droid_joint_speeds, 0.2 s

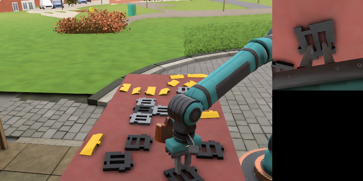R joints -50 15 94 0 71 101, 533 564 838, 0 -1 -100, 77 64 0, 25. Base. Camera 467 1278 1407, 27 -89 -37, -96 -28 -4

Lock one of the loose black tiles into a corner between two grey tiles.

[0.00, 0.00, 0.00, 0.00, 0.00, 0.00, 0.77, 0.000, 0.000, 0.00]
